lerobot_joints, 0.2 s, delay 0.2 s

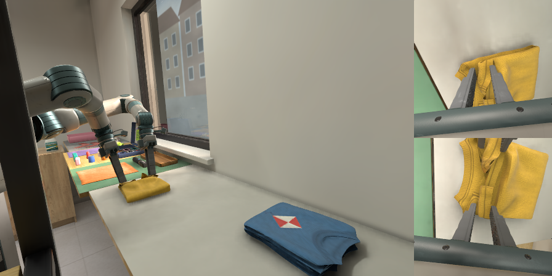R joints 110 -21 -106 101 -89 82 -100, 427 195 43, 34 -15 -93, 58 -74 34, 30. L joints 115 62 -123 123 -83 55 93, 530 276 44, 15 -31 -94, 58 -74 33, 30. Torso joints 639. Base. Camera 895 -642 353, -11 98 -17, 99 10 -6
{"right_j1.pos": 110.0, "right_j2.pos": -20.5, "right_j3.pos": -105.6, "right_j4.pos": 101.3, "right_j5.pos": -88.8, "right_j6.pos": 82.3, "right_j7.pos": -100.0, "right_grip.pos": 23, "left_j1.pos": 115.4, "left_j2.pos": 62.4, "left_j3.pos": -123.1, "left_j4.pos": 122.8, "left_j5.pos": -83.1, "left_j6.pos": 55.5, "left_j7.pos": 92.8, "left_grip.pos": 23, "t1.pos": 638.9, "forward.pos": 0.0, "left.pos": 0.0, "turn_left.pos": 0.0}

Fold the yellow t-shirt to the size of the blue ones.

{"right_j1.pos": 111.2, "right_j2.pos": -22.4, "right_j3.pos": -101.7, "right_j4.pos": 99.3, "right_j5.pos": -86.6, "right_j6.pos": 85.5, "right_j7.pos": -100.4, "right_grip.pos": 23, "left_j1.pos": 118.8, "left_j2.pos": 66.4, "left_j3.pos": -122.0, "left_j4.pos": 124.4, "left_j5.pos": -80.2, "left_j6.pos": 59.9, "left_j7.pos": 90.4, "left_grip.pos": 23, "t1.pos": 639.0, "forward.pos": 0.0, "left.pos": 0.1, "turn_left.pos": 0.0}
